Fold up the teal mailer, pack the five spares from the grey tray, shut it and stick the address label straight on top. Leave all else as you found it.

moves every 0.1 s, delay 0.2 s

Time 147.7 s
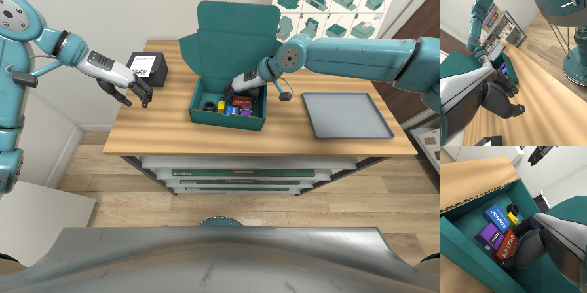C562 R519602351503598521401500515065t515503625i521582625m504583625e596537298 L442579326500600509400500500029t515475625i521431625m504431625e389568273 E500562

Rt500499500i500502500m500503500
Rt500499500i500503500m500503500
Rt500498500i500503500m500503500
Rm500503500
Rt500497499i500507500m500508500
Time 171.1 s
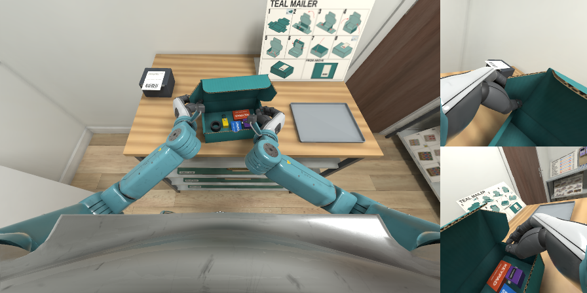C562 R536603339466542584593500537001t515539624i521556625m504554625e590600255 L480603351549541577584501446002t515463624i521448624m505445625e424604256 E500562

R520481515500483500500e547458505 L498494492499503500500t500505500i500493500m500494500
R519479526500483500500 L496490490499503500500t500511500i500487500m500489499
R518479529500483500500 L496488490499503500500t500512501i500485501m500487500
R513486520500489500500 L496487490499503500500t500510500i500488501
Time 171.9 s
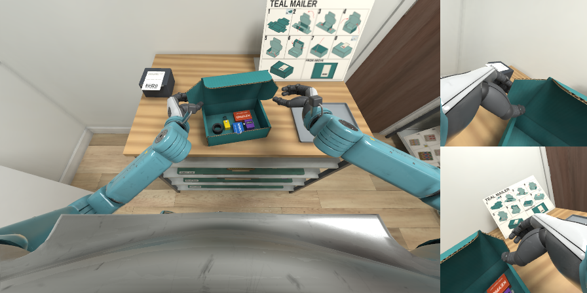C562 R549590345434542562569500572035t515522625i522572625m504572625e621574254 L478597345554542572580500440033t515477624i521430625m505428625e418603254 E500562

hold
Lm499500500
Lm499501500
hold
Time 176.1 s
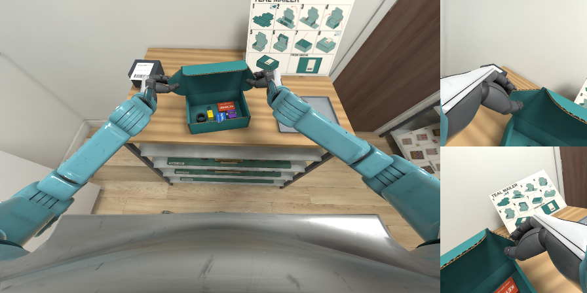C562 R527592365432543560566500575007t516536625i522557626m504558625e599585273 L460591359564542564571500429015t515466625i521442626m504429626e399591259 E500562

R490498498500512501500t500501500i499497499m500499500 L511500493500484500500t500495500i500501500
R489497499500511501500t501505498i499495498m500499499 L512500495500483500500t500498499i500503499m500501499e537516505
R489498498500511500500t502509496i500491497m500498498 L513500496500484500500t501496498i500505498m500503499
R489499498501512500500t502511496i499490497m500497498 L514500497500484500500t501493497i499508497m500504499
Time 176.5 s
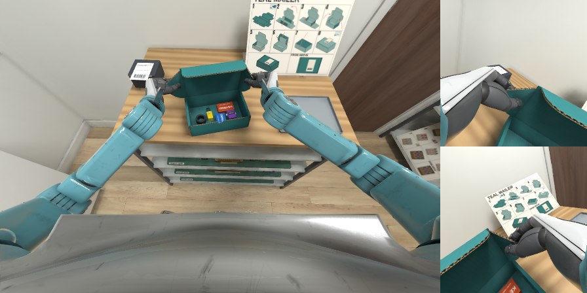C562 R525591365439542567574500567001t515539625i521555626m504554626e593588275 L462591357554542573580500441008t515460625i521446626m504429626e409597259 E500562

R488499498501512500500t501510496 L516500498500484500500t501492496i499509496
R488499499500510500500 L517500499500484500500t501493497
R491500500500506500500 L517500501500484500500t501495498i499510496
Rt500509497 L517500502500485500500m500501500e537497513
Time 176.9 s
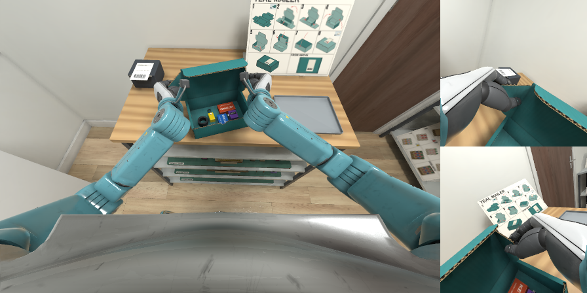C562 R521591365452542577585500553000t516540624i521555627m504554625e581592277 L467591356535542584592500462003t515457623i521445626m504432625e425602262 E500562

R496500499 L514500501500491500500t502498500
hold
Lt502499500
hold
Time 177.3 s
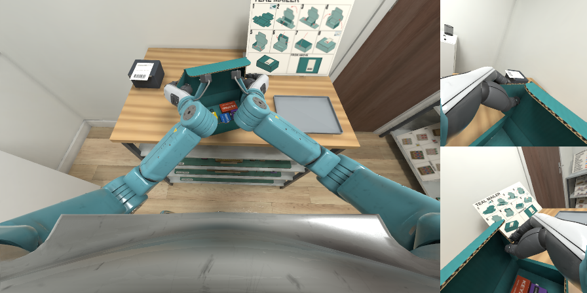C562 R521591365458542580588500547002t517540624i520558628m504555625e577593278 L471591357517542589598500482001t514454622i521443626m504433624e439602266 E500562

Rt498508497i500486495
L504500502
R497500498500500500500 L504500505500503500500
R498500496500502500500 L505500507500506500500
R498500496500503501500 L505500508500507500500
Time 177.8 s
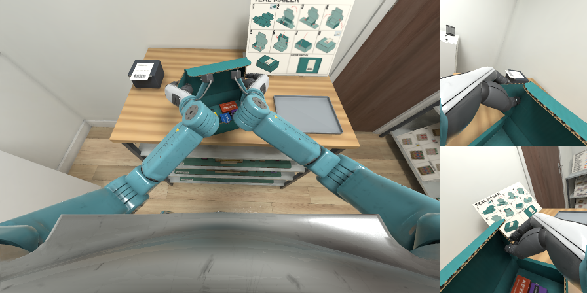C562 R521591365458542580589500546002t517540624i521558627m504555625e577593278 L471591357517542589598500482002t515455622i521443626m504434624e439602266 E500562

R498499496500504501500e495500502 L506500509500507500500
R499500496500504500500 L507500509500507500500
R499499497500504500500 L506500508500507500500t502499500
R498499497500504501500 L506500508500507500500i499513496
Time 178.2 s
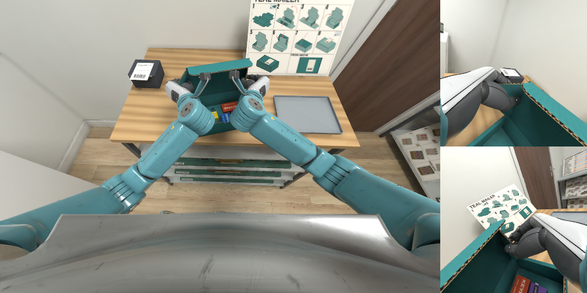C562 R522591364465542583592500539002t517540624i521558627m504554625e575593278 L472591360524542587596500473002t515455622i521443626m504434624e437601267 E500562

R498499497500504501500t497508497i499486495m501498499 L506500508500507500500
R498500497500504500500 L506500508500507500500
R498500496500504500500 L506500508500507500500
R498499496500504500500 L507500508501507500500
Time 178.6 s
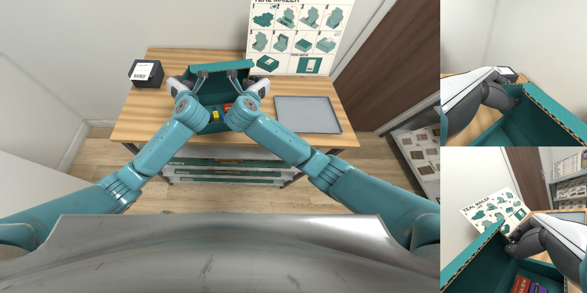C562 R524591363472542586595500531002t517540624i521558627m504554625e572594278 L474591363532543585594500465002t515456623i521444626m504434624e434600268 E500562

R499499497500504500500 L507500508501507500500
R498499497500504500500 L507500508500506500500e492494508
R498500497500503501500 L507500507500506500500e491493509
R497500498501501501500 L506500505e494496506
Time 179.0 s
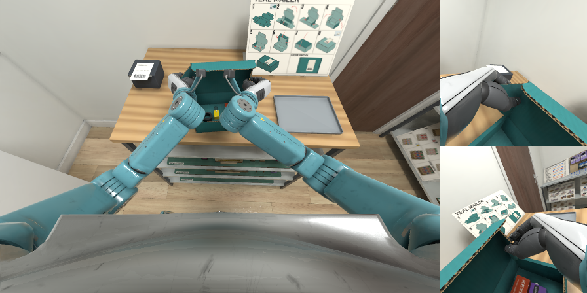C562 R525591361480543588597500523002t516540624i521558627m505555625e568594278 L475591366539542582590500457002t515456623i521444626m504434624e432599269 E500562

hold
R496499500t496507498i499485495 Li499512495
R496499500500498500500
Lt501498500i500509497
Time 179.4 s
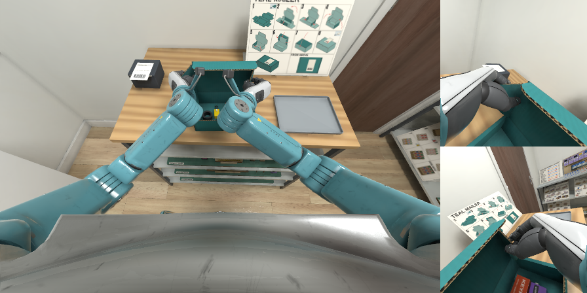C562 R526591361483542589598500519002t516540624i521558627m505555625e567595278 L476591368542542581589500454002t515456623i521444626m504434624e429598271 E500562

R499500500 L503500500t500499500i500503499
R501500500 Lt500501500i500499500m500499500
L501500500500500500500t500502500i499499500m500498500
Rt498508497m500499500 L499500499t500503500i500499500m500497500
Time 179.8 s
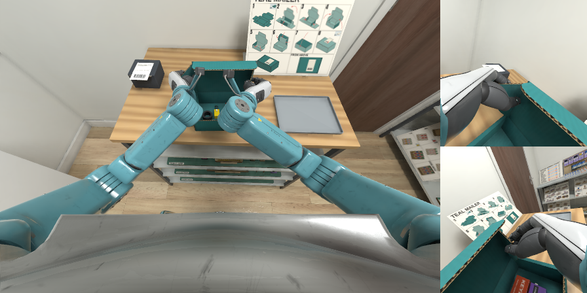C562 R526591361483542589598500519002t516539624i522558627m505554625e567595278 L476591368542542580589500454003t515456623i521443627m504434624e429598271 E500562

L496500497500502500500t500504500i500499500m500497500
L493501496500504500500t501509500i500495499m500494500
L491501495500505500500t501517501i500485499m500491501
R500500500 L490500494500505500500i500486498m500494501
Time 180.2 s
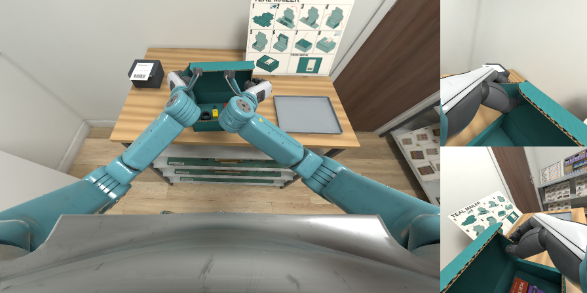C562 R526591361482542589598500520000t514540624i522555627m505554625e567595277 L475591367544542580588500452009t514459623i521440627m504431625e428598271 E500562

L490500494500505500500t500510501i500490498m500498501
Rt501507498m500498499 L490501494500505500500i500499499m500501500
L490500494500505500500i500504500
L490500495500504500500i500505501m500501500
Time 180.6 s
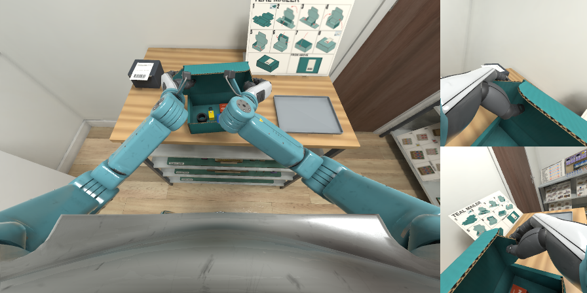C562 R526591361481542589598500521000t513540624i521553626m505555626e568595277 L471591364549542576584500445034t515474624i521426625m504424626e420598268 E500562

L494500497500503500500m500503500
Rt503507498m500497498 L498500499m500504500
Li500501500m500505500
Lm500504500
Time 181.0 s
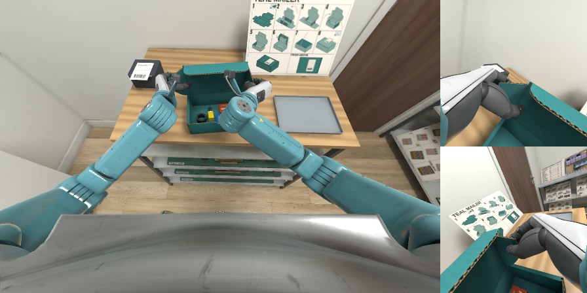C562 R526591361481542589598500521000t513540624i521552626m505555626e568595277 L468591362554542573581500441032t515475624i521431625m504426625e414597265 E500562

L499500500m500503500
L494500499500502500500
L489500498500505500500e480492496
L486500497500506500500
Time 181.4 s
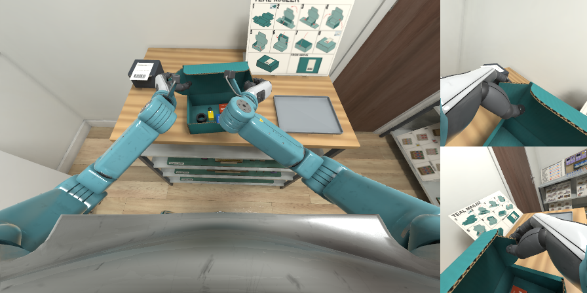C562 R526591361481542589598500521000t514540624i521552626m504555625e568595277 L468591362554542573580500441029t515475624i521431625m504431625e414597265 E500562

L486499497500507500500
Rt504508498 L487500497500507500500
L488500497500506500500
L492499498
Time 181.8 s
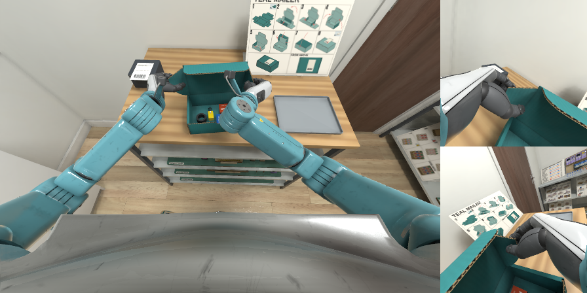C562 R526591361481542589598500521000t514540624i521552626m504555625e568595277 L462591361560542568575500433029t515475624i521431625m504431625e405594262 E500562

hold
L500500500
hold
Rt504510496i499489495m500496498 Lt500498500i500503500m500503500
Rt505516493i498485493m500493497 Lt500496500i500505500m500505500
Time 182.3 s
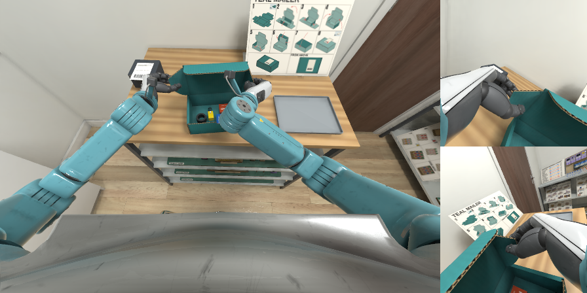C562 R526591361481542589598500521000t514540624i522552626m504555625e568595277 L460591360563542565572500430029t515475624i521431625m504431625e400591260 E500562

Rt505517493i498484493 Lt500496500i500505500m500505500
Lt500496500i500505500m500505500
Rt505517493 Lt500496500i500505500m500505500
Lt500496500i500505500m500505500
Lt500496500i500505500m500505500
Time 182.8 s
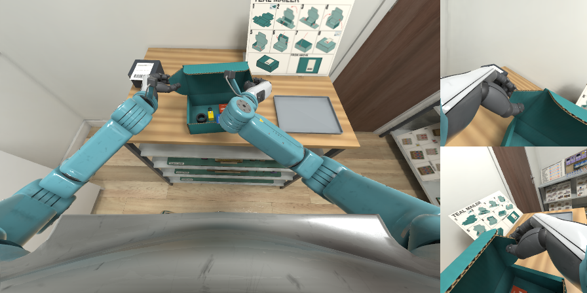C562 R526591361481542589598500521000t515540624i524552626m504555625e568595277 L460591360563542565572500431020t515471624i521437625m504437625e400591260 E500562

Lt500496500i500506500m500506500
Lt500496500i500506500m500501500
Lt500496500i500506500
Lt500496500i500505499
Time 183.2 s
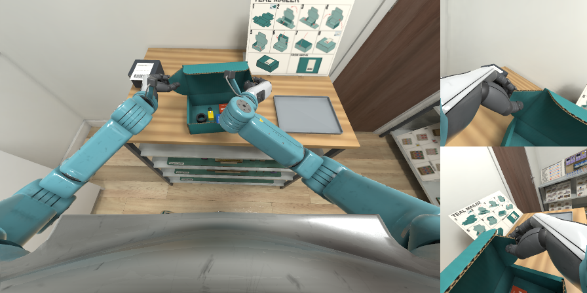C562 R526591361481542589598500521000t515540624i525551626m504555625e568595277 L460591360563542565572500431009t515467624i521443626m504442626e400591260 E500562

Rt505518493i495485493 Lt500496500
Lt500495500i500502500
Lt500496499i500504499m500502499
Lt501489496i499510496m500505498
